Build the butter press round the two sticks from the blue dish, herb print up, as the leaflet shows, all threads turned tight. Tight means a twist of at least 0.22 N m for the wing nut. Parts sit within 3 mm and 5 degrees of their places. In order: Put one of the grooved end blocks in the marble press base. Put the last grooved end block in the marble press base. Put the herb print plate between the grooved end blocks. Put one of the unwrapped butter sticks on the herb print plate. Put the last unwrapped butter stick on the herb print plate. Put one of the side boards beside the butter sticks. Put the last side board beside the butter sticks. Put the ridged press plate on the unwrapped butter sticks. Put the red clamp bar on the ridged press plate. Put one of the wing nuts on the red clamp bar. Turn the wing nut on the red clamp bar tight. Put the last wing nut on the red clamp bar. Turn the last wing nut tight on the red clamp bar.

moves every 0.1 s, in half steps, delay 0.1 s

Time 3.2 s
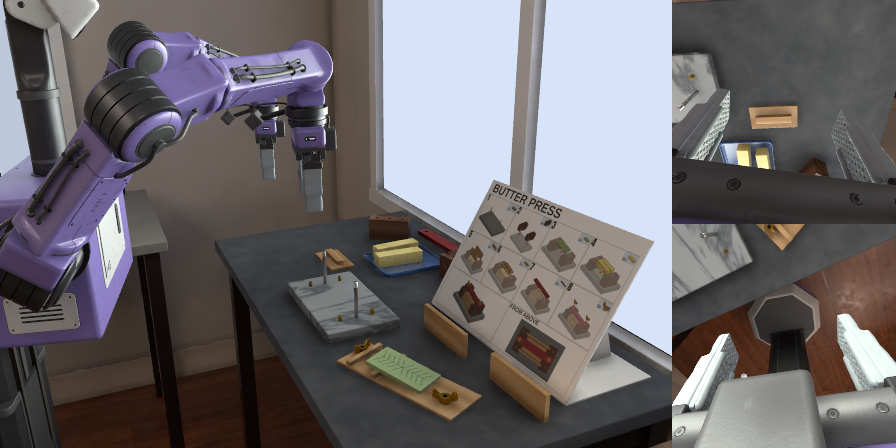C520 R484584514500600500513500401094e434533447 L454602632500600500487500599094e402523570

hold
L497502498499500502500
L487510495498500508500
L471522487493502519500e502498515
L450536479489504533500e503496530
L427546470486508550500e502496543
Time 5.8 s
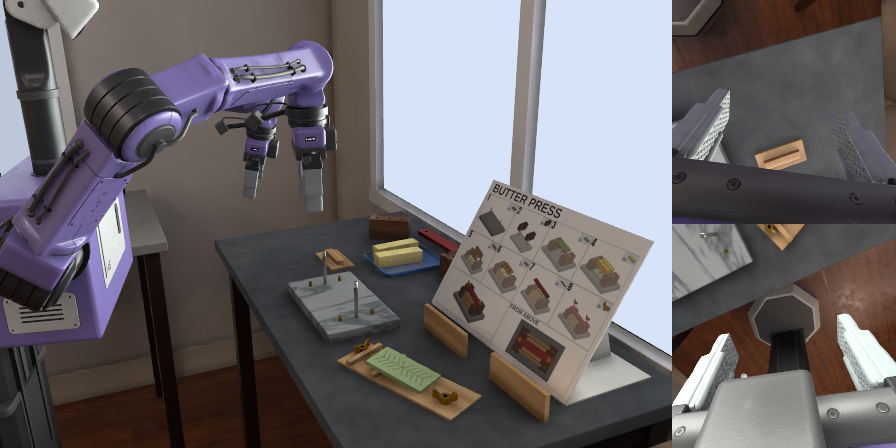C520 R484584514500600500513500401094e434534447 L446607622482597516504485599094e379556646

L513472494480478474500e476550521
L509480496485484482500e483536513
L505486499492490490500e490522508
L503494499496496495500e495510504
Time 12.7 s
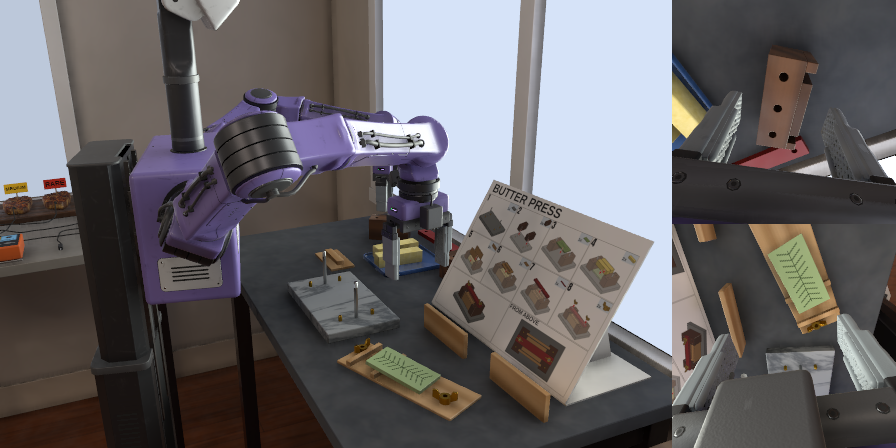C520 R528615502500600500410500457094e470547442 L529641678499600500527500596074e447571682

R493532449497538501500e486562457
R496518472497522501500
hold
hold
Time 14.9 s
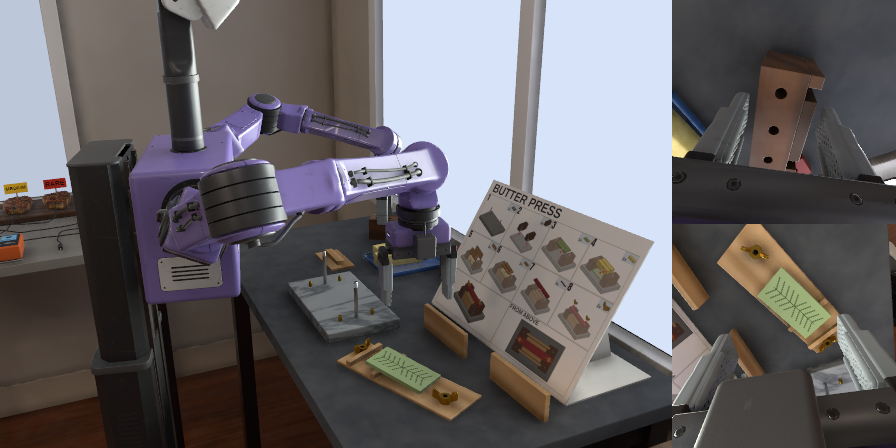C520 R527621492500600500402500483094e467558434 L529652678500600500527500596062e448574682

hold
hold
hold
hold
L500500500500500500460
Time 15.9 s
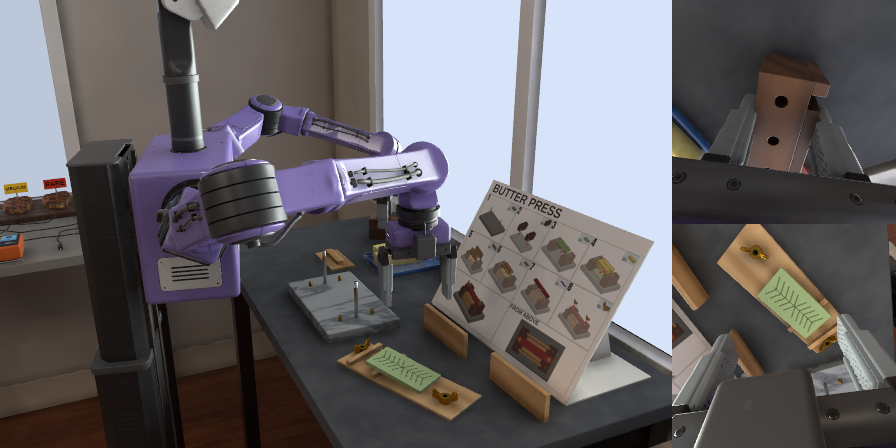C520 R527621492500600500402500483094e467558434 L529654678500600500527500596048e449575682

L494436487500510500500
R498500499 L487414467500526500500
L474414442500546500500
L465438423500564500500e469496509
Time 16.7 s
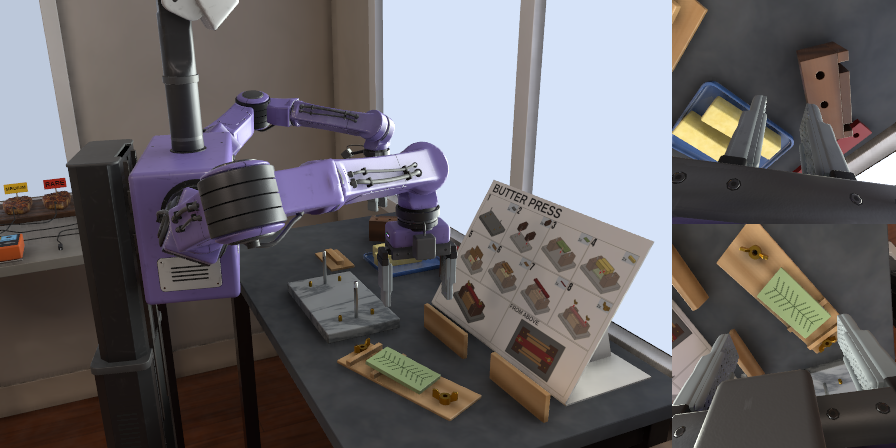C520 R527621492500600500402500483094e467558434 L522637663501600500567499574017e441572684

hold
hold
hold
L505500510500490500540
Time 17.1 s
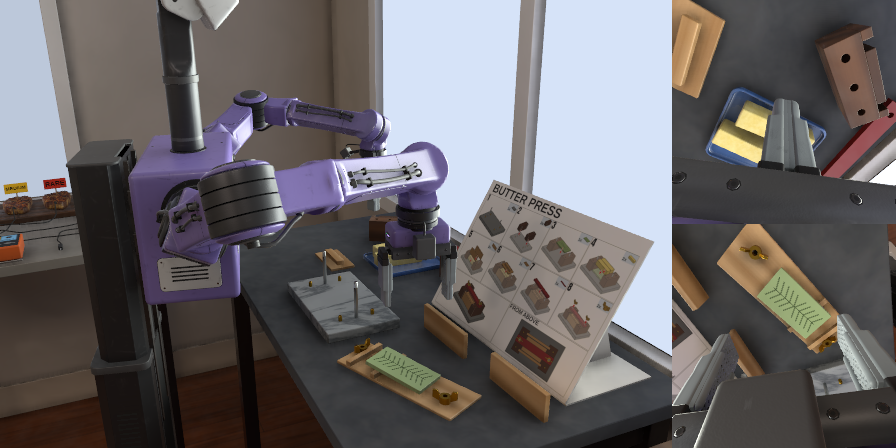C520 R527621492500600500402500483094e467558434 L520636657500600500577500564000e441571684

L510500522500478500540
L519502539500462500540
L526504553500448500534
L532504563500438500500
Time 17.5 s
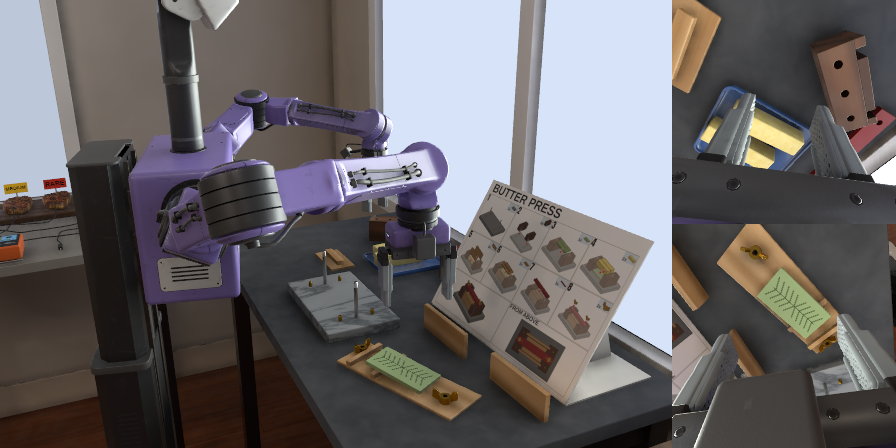C520 R527621492500600500402500483094e467558434 L521636660500600500570500571052e441571684

L534504567500432500500
L531506561500438500500
L527512551501448498500
L517524534501468498500
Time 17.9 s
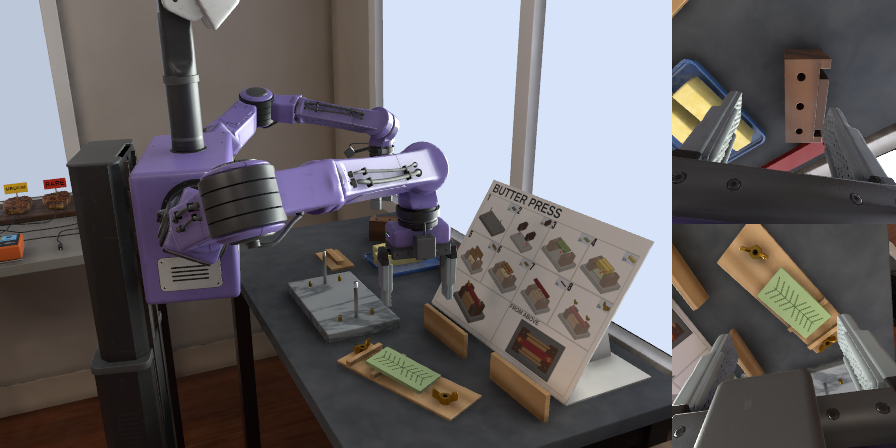C520 R527621492500600500402500483094e467558434 L527637671500600499539501592074e444569683

L508532519501482498500e509514501
L503526507
hold
L500504500500500500500
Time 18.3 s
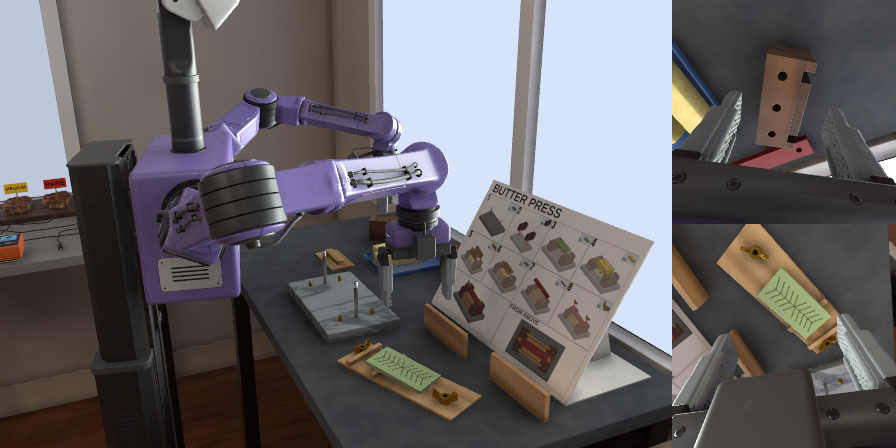C520 R527621492500600500402500483094e467558434 L529641676500600500525500597074e446571682

hold
hold
hold
L500520500500500500491
L499538502500500500488
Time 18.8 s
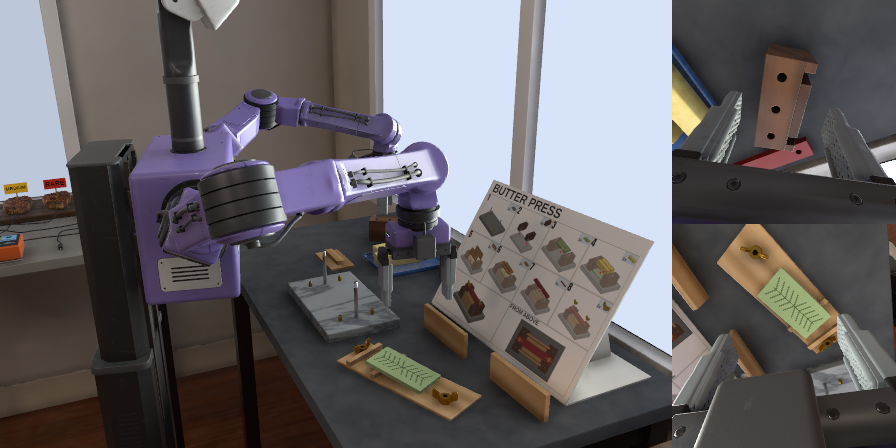C520 R527621492500600500402500483094e467558434 L529642676500600500525500597074e447571682

L497550501
L499550502
L500546500
L500542500
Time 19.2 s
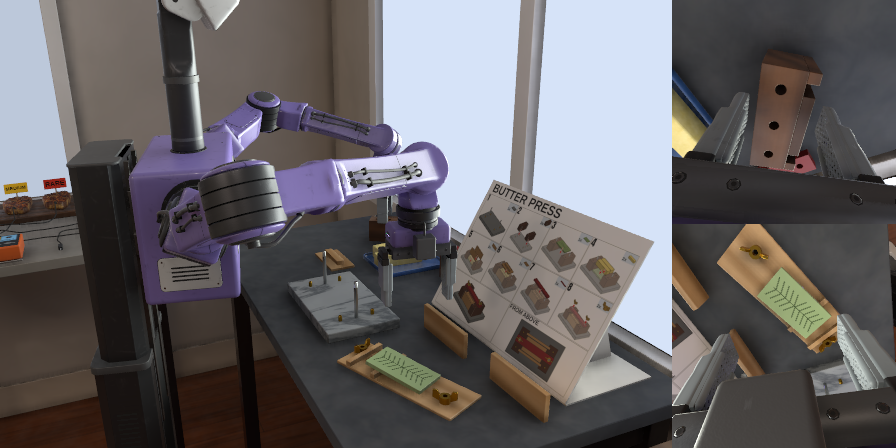C520 R527621492500600500402500483094e467558434 L529650676500600500525500597062e448572682

L500528500
hold
hold
hold
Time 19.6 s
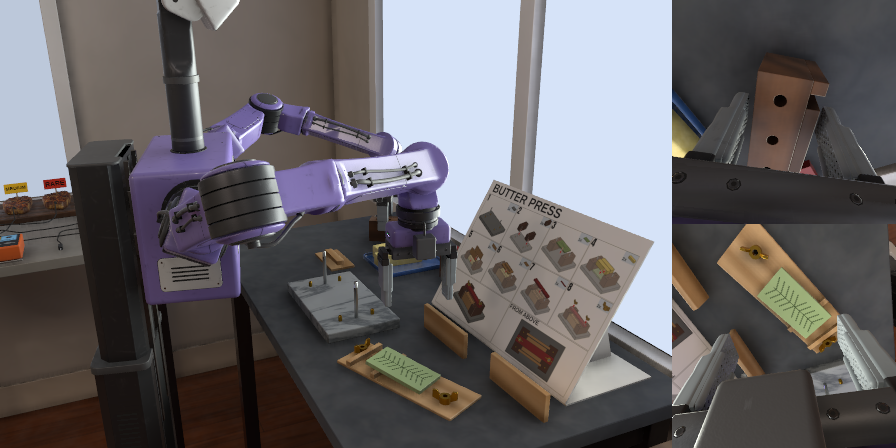C520 R527621492500600500402500483094e467558434 L529654676500600500525500597062e449574682

hold
L500500500500500500460
L500500500500500500460
L500500500500500500460
L500500500500500500490
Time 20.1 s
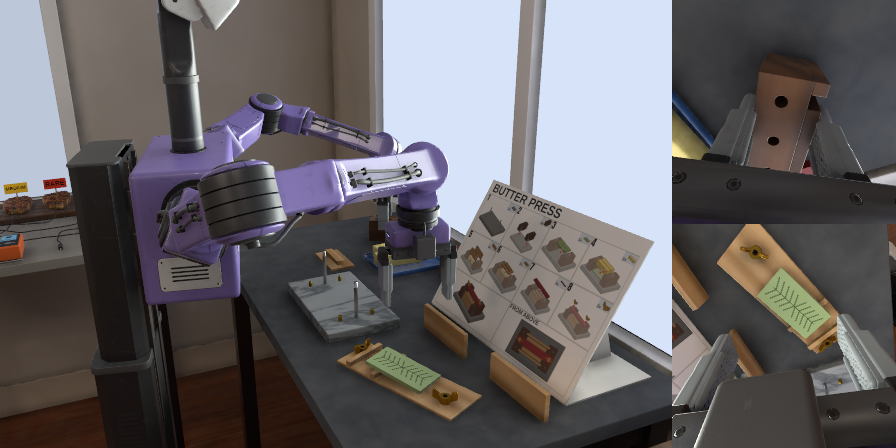C520 R527621492500600500402500483094e467558434 L529654676500600500525500597048e449574682

L498488499500500500490
L498464499500500500490
L494436487500510500500
L487412467500528500500e473484507
L476414443500548500500
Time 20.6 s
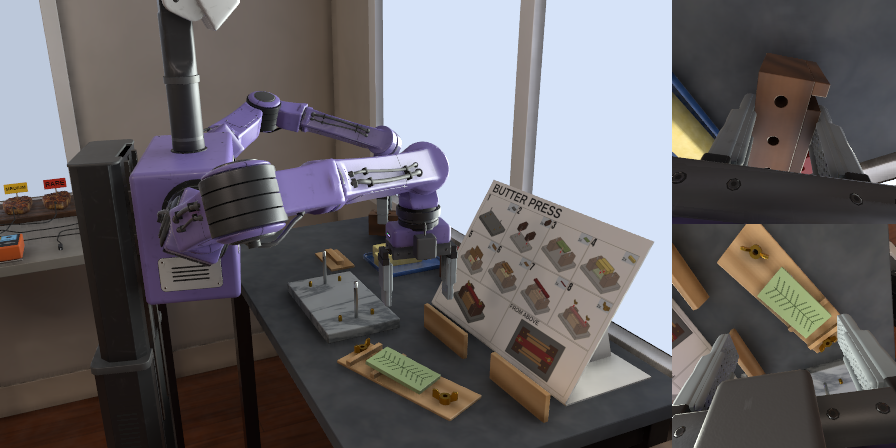C520 R527621492500600500402500483094e467558434 L528648675500600500527500596048e448572682

L466434424500566500500
L460458411500576500500
L457470404500582500500
L455476403500584500500
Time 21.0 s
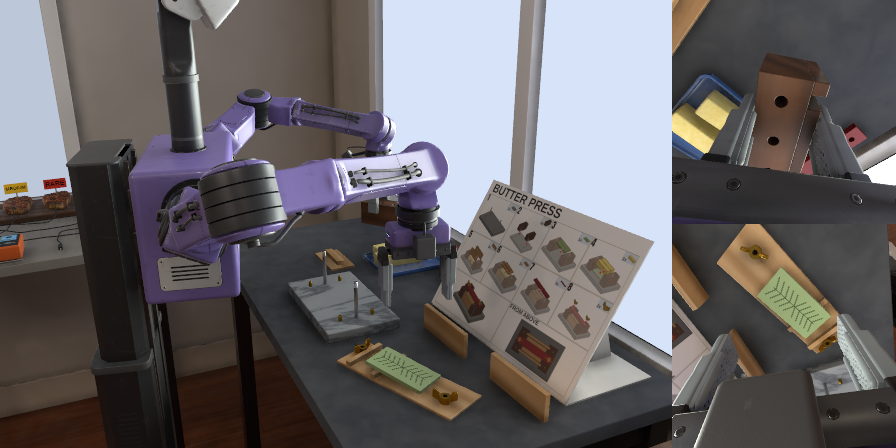C520 R527621492500600500402500483094e467558434 L523638662500600500561500580048e443571684

L455476401499584502500
L455476401499586502500e497500501
L455476401499586502500
L455478401500584500500
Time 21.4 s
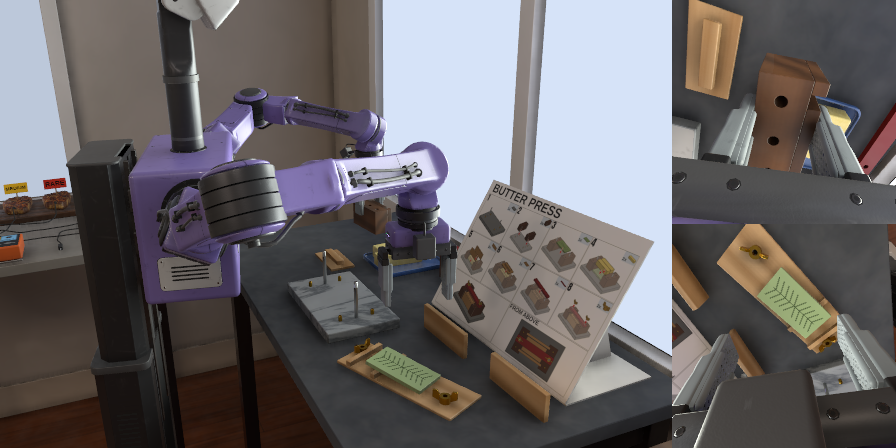C520 R527621492500600500402500483094e467558434 L515634646500600500591500541048e441570684

L454478402500584500500
L455476403500584500500
L455476403499584502500
L456476402499584502500
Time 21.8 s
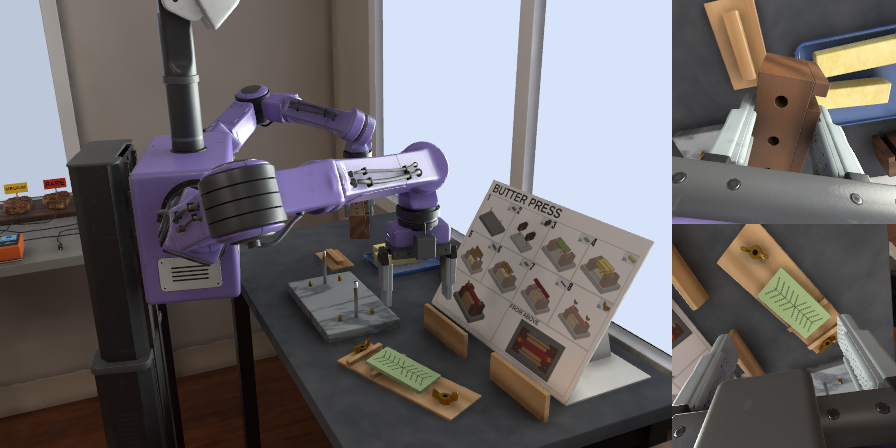C520 R527621492500600500402500483094e467558434 L508630629500600501600500493048e443568683

L456478402497584501500e535482481
L456478402497584501500e538482479
L455478403497584501500e540480475
L455476403500584500500e547476468
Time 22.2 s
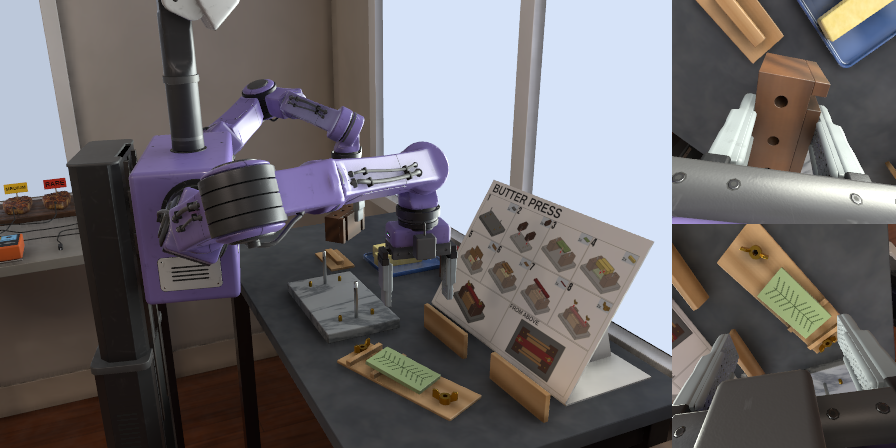C520 R527621492500600500402500483094e467558434 L501626613500600500584500446048e448564679

L455478403500582500500
L459480413500574500500
L464488425499564502500
L475504445497548501500
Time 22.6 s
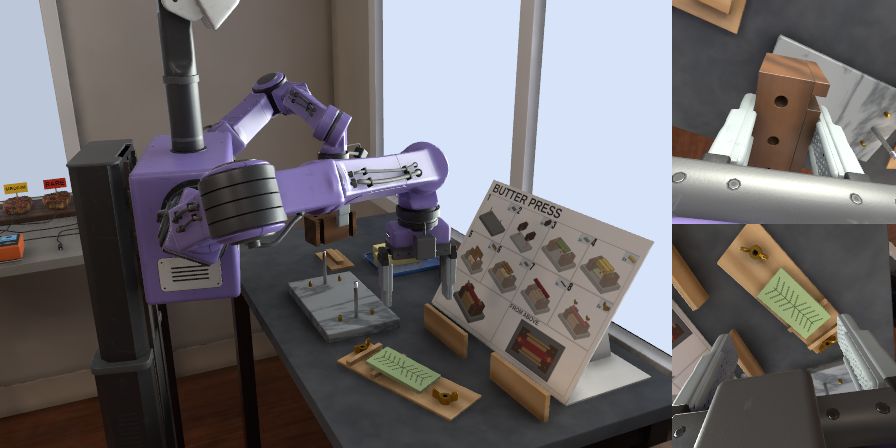C520 R527621492500600500402500483094e467558434 L493623597500600501551501414048e457560673

L485524467497528501500
L493530484
L498522496500504500500
hold
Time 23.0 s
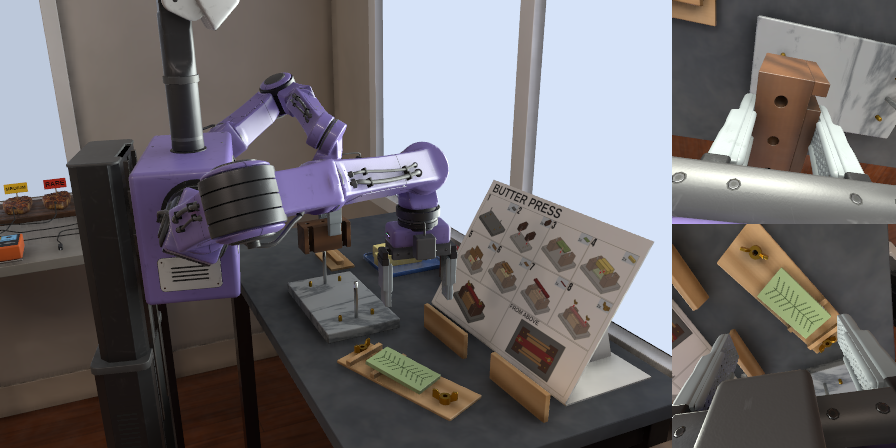C520 R527621492500600500402500483094e467558434 L491626592500600500536500407048e462560670

hold
hold
hold
L500502500
L500506500
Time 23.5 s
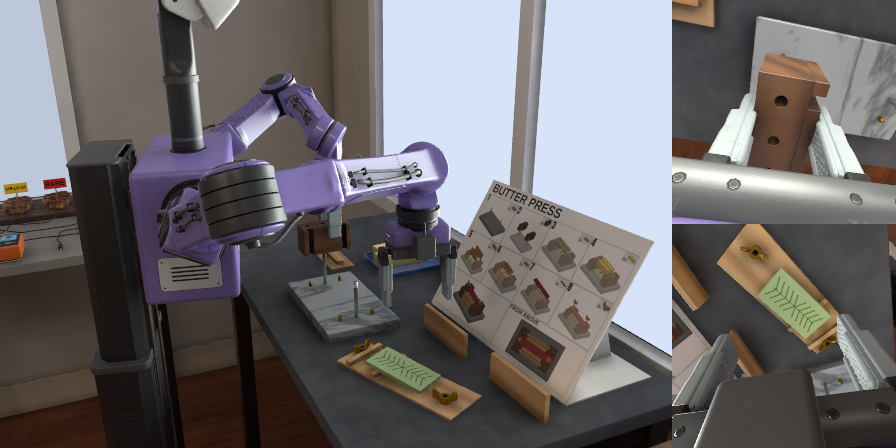C520 R527621492500600500402500483094e467558434 L491627592500600500535500406048e462560670

L500510500
L500510500
L498510499
L498510499
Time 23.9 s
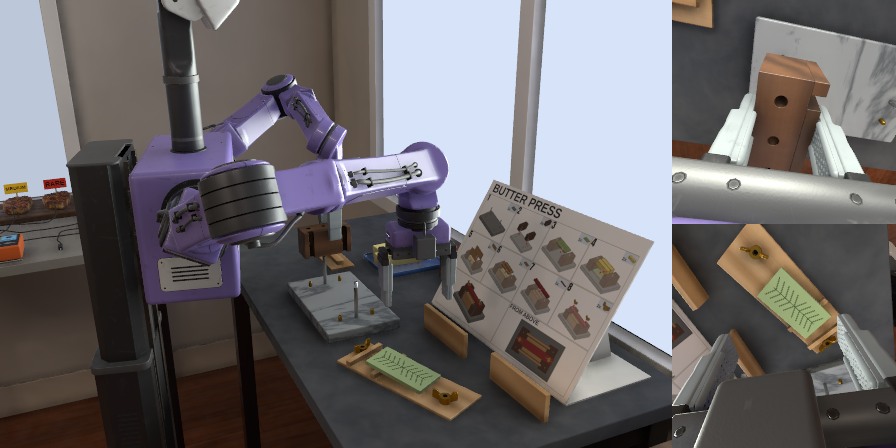C520 R527621492500600500402500483094e467558434 L491629592500600500535500406048e463561670

L500512500
L500512500
L500512500
L500510500
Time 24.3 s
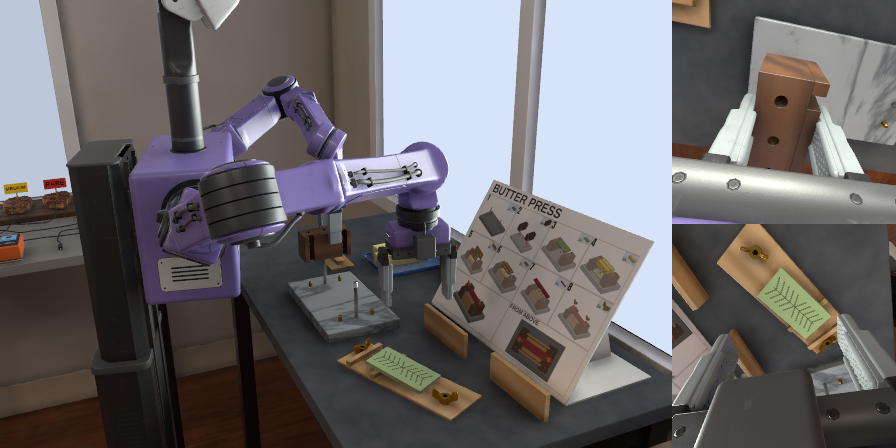C520 R527621492500600500402500483094e467558434 L491631592500600500535500407048e463561670

L500510500
L498510499
hold
hold
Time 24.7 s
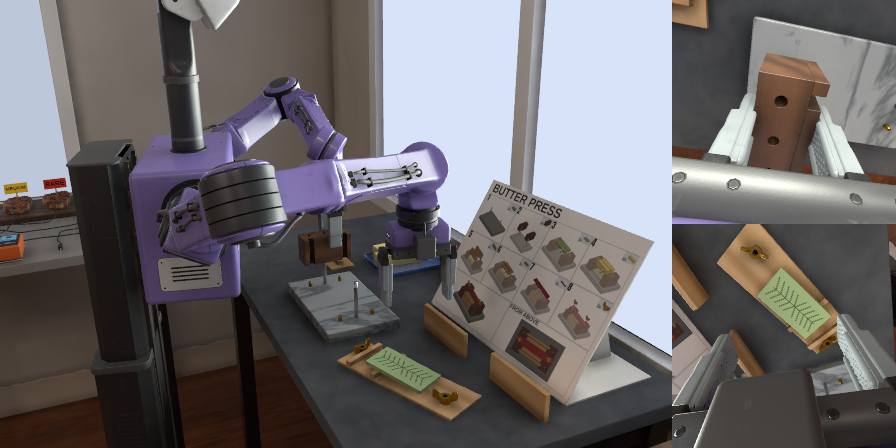C520 R527621492500600500402500483094e467558434 L491633591500600500535500407048e464562669

hold
hold
L499516502e505516503
L499536502
L500552500
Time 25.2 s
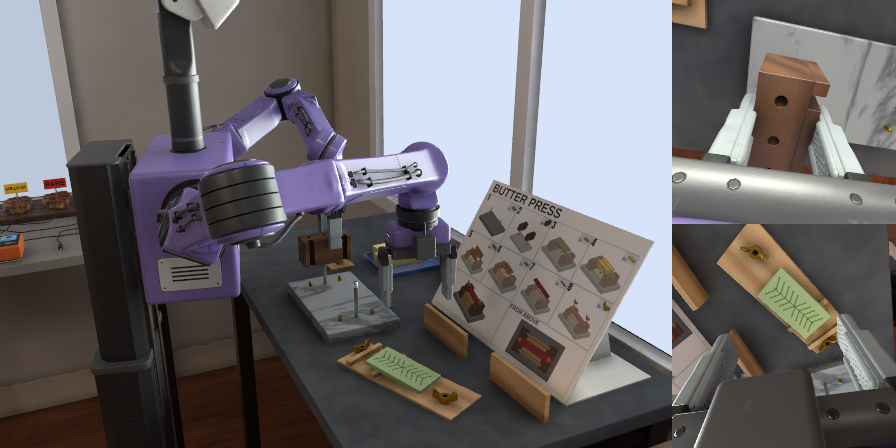C520 R527621492500600500402500483094e467558434 L491635592500600500535500406048e464563669

L500556500
L500552500
L500546500
L498538499
